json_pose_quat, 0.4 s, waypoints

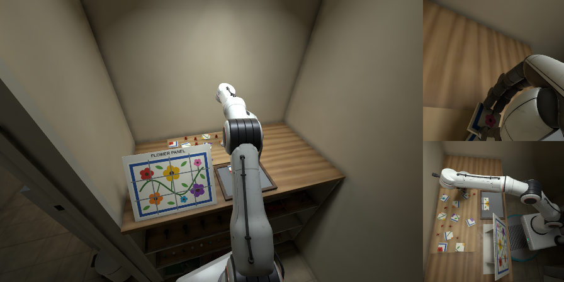R 653 -364 952, 2 -1 -100, -56 -83 -1, 33, tips 20 37 177, 33 89 178, 9 94 178, -14 60 80, -31 59 72. Base. Camera 22 122 1517, 72 -30 -62, -39 -92 0
{"arm": {"position": [0.653, -0.364, 0.952], "rotation": [0.001, 0.955, -0.295, 0.011], "gripper": 0.033, "thumb": [0.020, 0.037, 0.177], "index": [0.033, 0.089, 0.178], "middle": [0.009, 0.094, 0.178], "ring": [-0.014, 0.060, 0.080], "little": [-0.031, 0.059, 0.072]}, "base": [0.000, 0.000, 0.000]}

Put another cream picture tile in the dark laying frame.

{"arm": {"position": [0.570, -0.345, 0.957], "rotation": [0.002, 0.860, -0.510, 0.002], "gripper": 0.018, "thumb": [0.022, 0.048, 0.175], "index": [0.033, 0.086, 0.177], "middle": [0.009, 0.088, 0.176], "ring": [-0.015, 0.061, 0.079]}}
